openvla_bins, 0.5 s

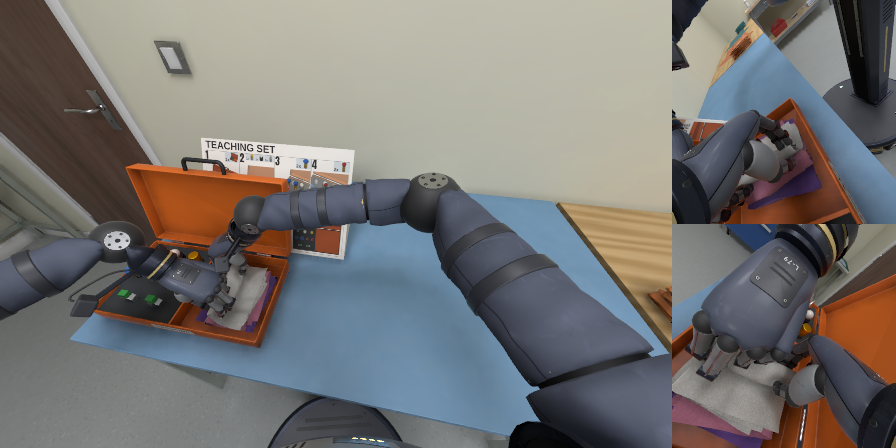R -253 118 568, 3 70 71, -98 -12 16, 16, tips 15 32 124, 23 63 125, 6 64 125, -10 41 62, -21 40 56. L -269 188 500, 3 70 71, -99 -9 14, 16, tips 15 -33 124, 24 -63 125, 6 -64 125, -10 -40 63, -21 -40 56. Base. Head -3 46. Camera 539, 0 -70 -72

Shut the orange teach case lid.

120 126 128 130 124 132 115 128 122 128 128 134 128 128 134 128 128 128 130 128 128 129 120 126 128 130 124 132 113 128 134 128 128 122 128 128 122 128 128 128 129 127 128 130 128 128 128 128 128
